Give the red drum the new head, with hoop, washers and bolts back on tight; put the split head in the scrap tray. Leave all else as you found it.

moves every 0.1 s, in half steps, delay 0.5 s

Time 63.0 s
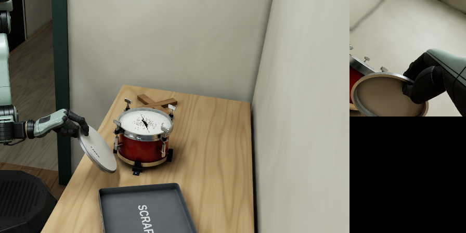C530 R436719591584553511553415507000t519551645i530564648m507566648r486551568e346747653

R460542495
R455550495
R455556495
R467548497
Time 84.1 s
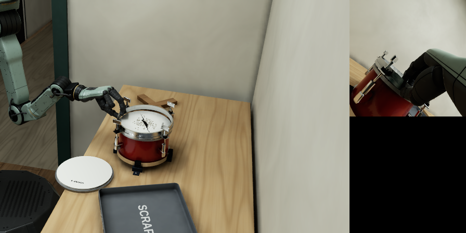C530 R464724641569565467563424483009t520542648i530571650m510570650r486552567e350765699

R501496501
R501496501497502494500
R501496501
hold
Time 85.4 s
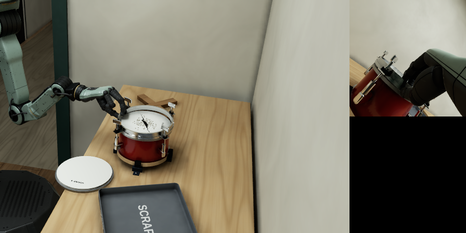C530 R464724641568565465563424482009t520542648i530571650m510570650r486552567e350765700

hold
hold
hold
R499496501497498497500
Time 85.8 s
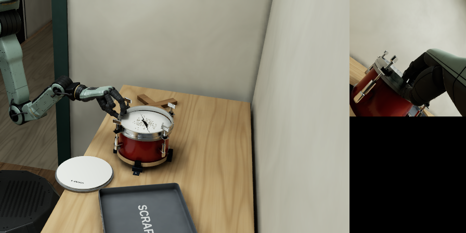C530 R464725641568565465563425482009t520542648i531571650m509570650r486552567e350765700

R499498501497498500500
hold
R499498501497500500500
R499500501
R499502501
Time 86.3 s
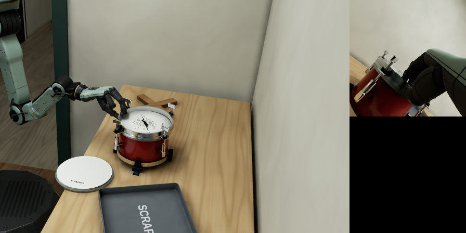C530 R464725641567566465564425483009t520542648i531570650m509570650r486552567e351765700

R499502501
hold
R499500499
hold
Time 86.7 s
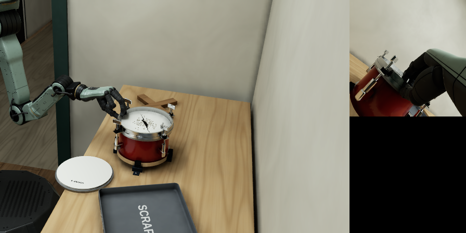C530 R464725641565567465566427483009t520542648i531570650m509570650r486552567e351765699

hold
R499496501
hold
hold
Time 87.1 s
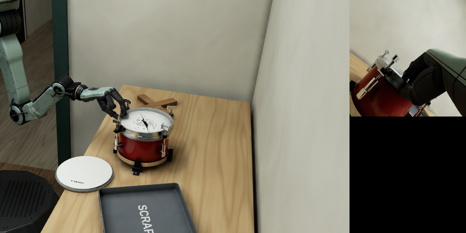C530 R464726641565567465566427483009t519542648i531570650m509570649r486552567e351765699

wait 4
Rt499526490m498483490
R499498501500500500500t499519494i498489496m498487493
Rt500505498i499497499m499496498
Rt500499500i500501500m500501500
hold
R500500500t499500500m501501500
Rt500501500i500500499
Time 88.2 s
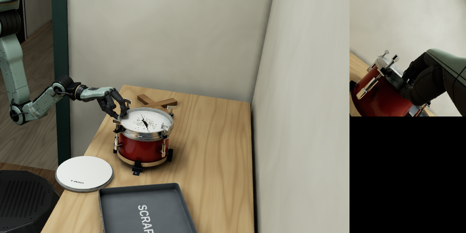C530 R464726641565567465566427483009t519542648i531570650m509570649r486552567e351765699

Rt500498499i500503499m500503499
Rt500494500i500508500m499507500r500498504
Rt500493500i499508500r500497507
Rt500494501i499505501r500498509
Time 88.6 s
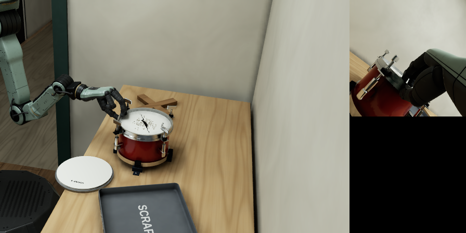C530 R464726642565568465566427482014t520539648i531572650m509572650r486552567e351765699

Rt500499501i500501500r500499507
Ri500499500r500500505
Rr500499503
hold
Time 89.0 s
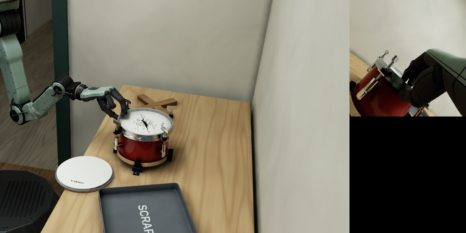C530 R464726642565567465566427483019t520537648i531575649m509575649r486551568e351765699

Rr500500501
hold
hold
R500500500
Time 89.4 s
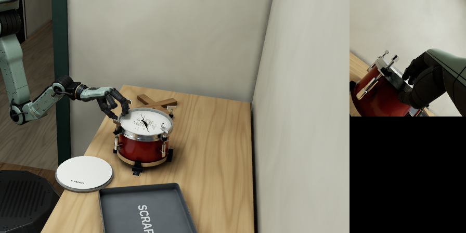C530 R464726642565567465566427483028t519532649i531580650m508579650r486549577e351765699

R500502500
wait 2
R497498500
R486488506t500497500i500503500m500504500
R472478512501500501500t500494500i500506500m500507500
R451480511504500507500
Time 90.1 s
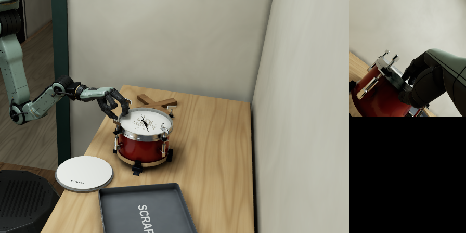C530 R464726642565567465566427483027t520533649i531580650m508579650r486549579e351765699

R435490504507500515500
R435506496509500522500
R440520490510502524500
R445526486512502522500
R445526486512502522500
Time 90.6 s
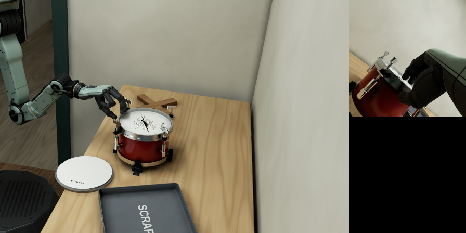C530 R461724643565567465566427483032t519530649i531582650m508582650r486549579e350765700

R445526486512502525500
R446526487512502525500
R456522488509502520500
R467516491507502513500
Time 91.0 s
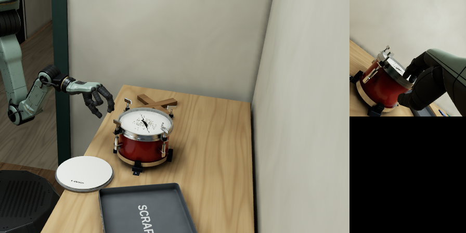C530 R447725643555578469575438478039t519527649i531585650m508586650r486549579e349765698

R483508495504502507500
hold
hold
hold
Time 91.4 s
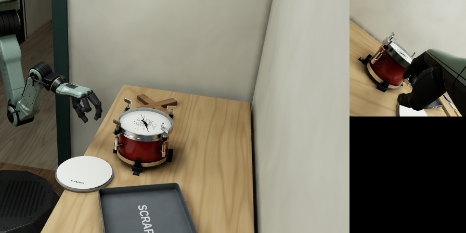C530 R434731640540588476584454472039t519527649i531585650m508586650r486549579e350764694

hold
R500494500
R500484500e503484497
R500474500e500472500
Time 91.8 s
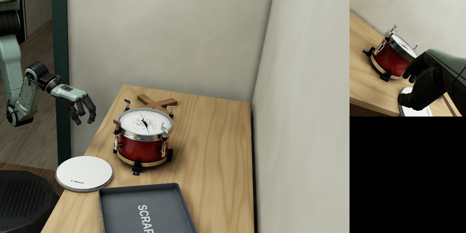C530 R430734639535591478586460470039t519527649i531585650m508586650r486549579e350764693

R500466500e499464501
R499460501e503460497
R500452500e507458493
R500454500e507458493
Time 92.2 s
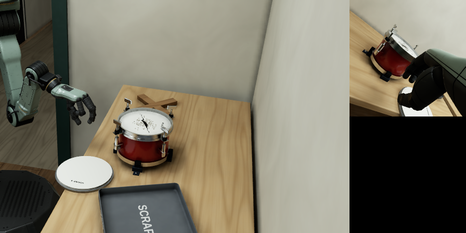C530 R430733639535591478586460470039t519527649i531585650m508586650r486549579e350764692

R500462500e501460499
R500462500e500460500
R500460500e500460500
R500462500e499460501
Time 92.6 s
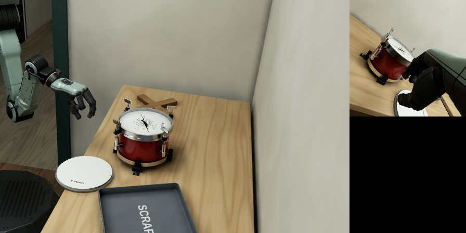C530 R430726639535591478586460470039t519527649i531585650m508586650r486549579e350757692

R500462500e500460500
R500462500e500460500
R500460500e501460499
R500460500e500460500
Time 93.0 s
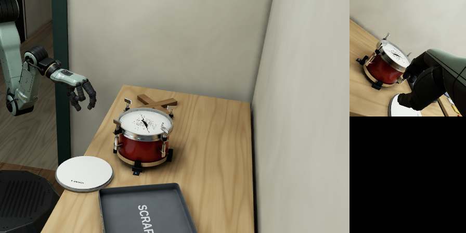C530 R430716639535591478586460470039t519527649i531585650m508586650r486549579e351748691

R500460500e501460499
R500462500e500460500
R499464501e499460501
R499464501e499460501
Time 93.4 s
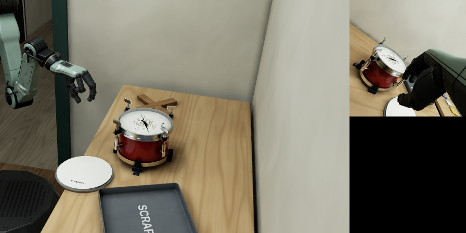C530 R430708639535591478586460470039t519527649i531585650m508586650r486549579e351739691

R500462500e500460500
R500462500e500460500
R500462500e501460499
R500462500e500462500
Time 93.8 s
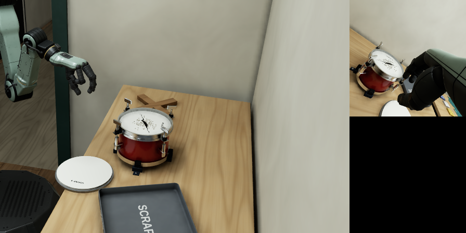C530 R430699639535591478586460470039t519527649i531585650m508586650r486549579e351730691

R500462500e500462500
R500462500e500462500
R500468500e497462503
R500476500e490466510
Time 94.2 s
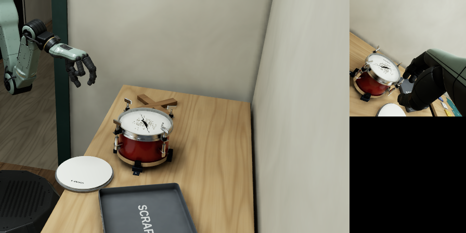C530 R430690639535591478586460470039t519527649i531585650m508586650r486549579e351722691

R500486500e493478507
Re497492503
hold
hold
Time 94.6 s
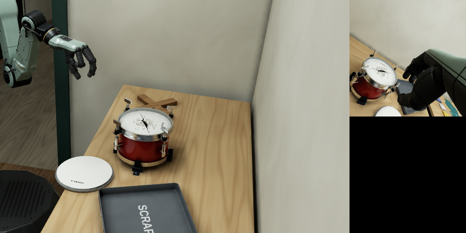C530 R430682639535591478586460470039t519527649i531585650m508586650r486549579e351714691

hold
hold
B503500500
B512500500
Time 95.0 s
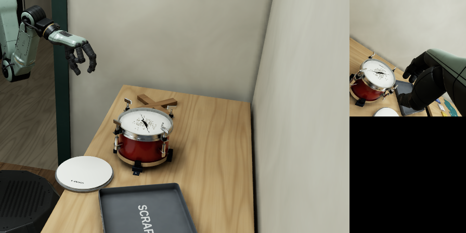C530 R430679639535591478586460470039t519527649i531585650m508586650r486549579e350709693

B526500500
B537500500
R511504503 B540500501
B534500501
B522500501
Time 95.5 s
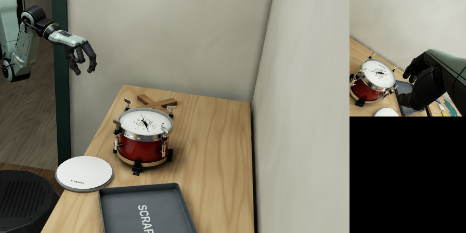C530 R430679639535591478586460470039t519527649i531585650m508586650r486549579e350709693

hold
hold
hold
hold
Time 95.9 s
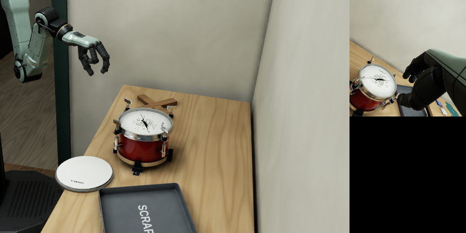C530 R445679640535591478586460470039t519527649i531585650m508586650r486549579e364709694

hold
hold
hold
hold
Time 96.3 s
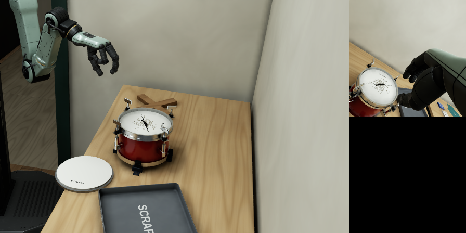C530 R450679641535591478586460470039t519527649i531585650m508586650r486549579e370709694

hold
hold
R507508484503500506500
R508516466507502513500
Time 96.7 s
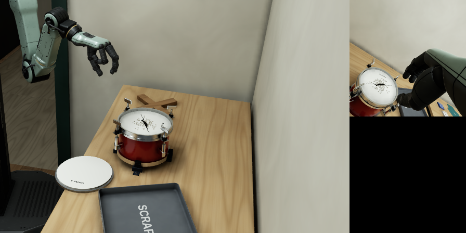C530 R450679641535591478586460470039t519527649i531585650m508586650r486549579e370709694

R512524447512504520500
R517528436515504522500
R520530436515504522500
R517528439515504522500
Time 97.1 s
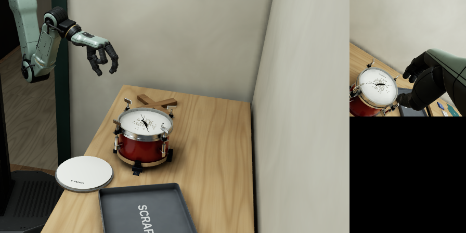C530 R450679641535591478586460470039t519527649i531585650m508586650r486549579e370709694

R516526440515504522500
R514526442513504521500
R512522453509504517500
R509514467506504511500
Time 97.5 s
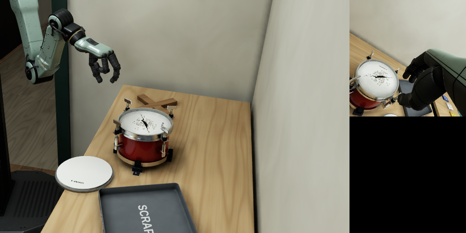C530 R452684631522596486590474465039t519527649i531585650m508586650r486549579e377705684

R505506486
hold
hold
hold
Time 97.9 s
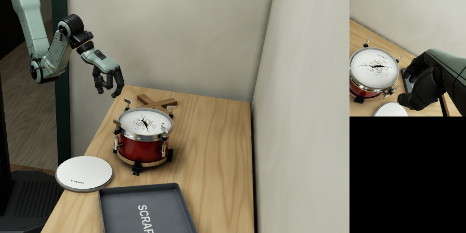C530 R455690618505600497592494461039t519527649i531585650m508586650r486549579e386698672

R511514491
R522530483
R532542478
R536550474500500500500
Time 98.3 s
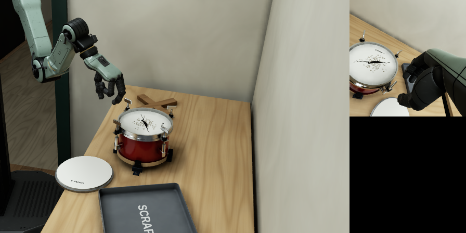C530 R456693613500600500591500459039t519527649i531585650m508586650r486549579e388696669

R532548478
R522542485
R514542494
R508548500
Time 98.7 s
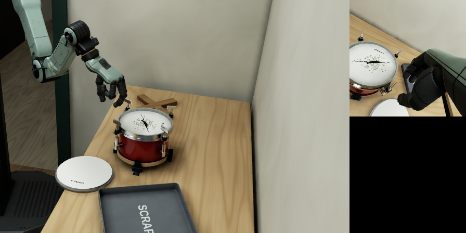C530 R458696612500600500591500459039t519527649i531585650m508586650r486549579e388696669

R504544504
R503534506
R507518510
R512506517
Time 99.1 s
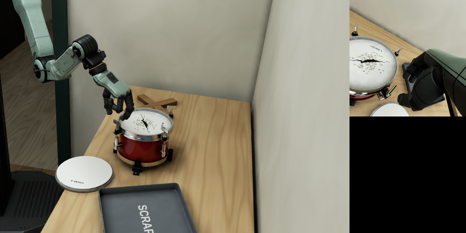C530 R465706607499600501591501459039t519527649i531585650m508586650r486549579e389695670

R515498522
R517498522
R517500519
R515500517
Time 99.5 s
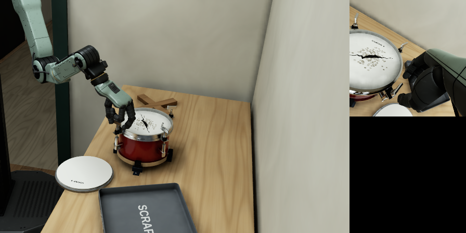C530 R466715607500600500591500459039t519527649i531585650m508586650r486549579e387698673

R510500510
Rt503504499
Rt503505499
Rt504505499
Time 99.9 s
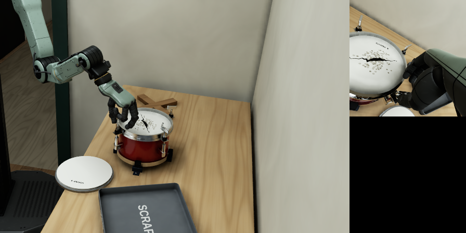C530 R469716611500600500591500459042t518525649i531585650m508586650r486549579e388698675

Rt503506499
hold
hold
Rt501505500
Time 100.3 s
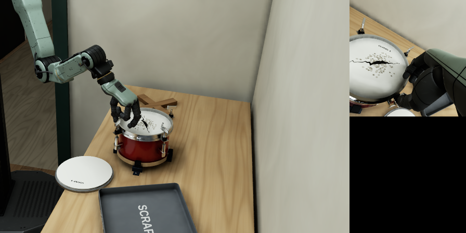C530 R471716613500600500591500459043t518523649i531585650m508586650r486549579e389699676

hold
Rt501505500
R497492497
R491482495
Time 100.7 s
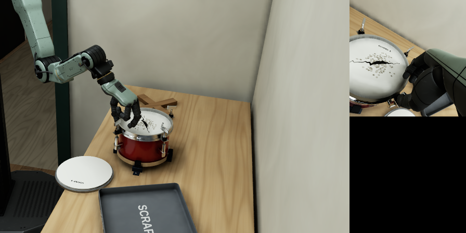C530 R471716613500600500591500459041t520525648i531585650m508586650r486549579e389699676

R490470493
R491464492t499502499
R490474490t499499500
R486490489t498497500
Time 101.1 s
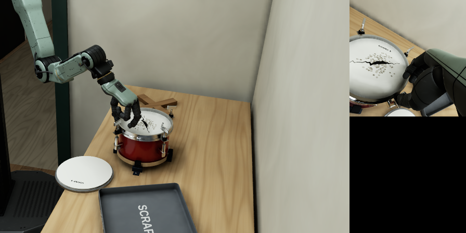C530 R471716614500600500591500459040t520527649i531585650m508586650r486549579e389699676

R484512485t499496500
R485530483t499497500
R493538487
R501534493
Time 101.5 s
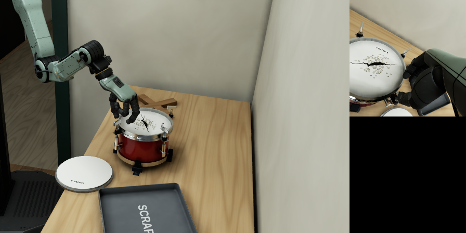C530 R469710612500600500591500459036t521530648i531585650m508586650r486549579e389697674

R510520493
R517506488
R522500485
R525500485t500503500
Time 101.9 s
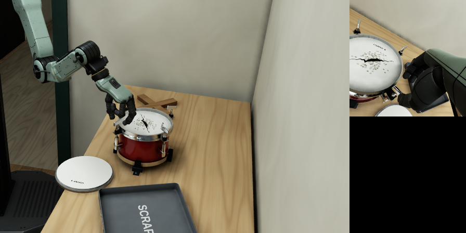C530 R466712609500600500591500459039t520527648i531585650m508586650r486549579e388698673

R527500487
R527500489
R527500495
R524498498
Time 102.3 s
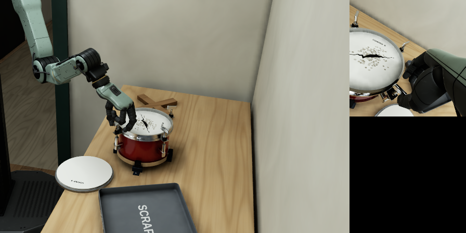C530 R468717607500600500591500459042t520524649i531585650m508586650r486549579e388698673

R514498500
hold
hold
R500500500
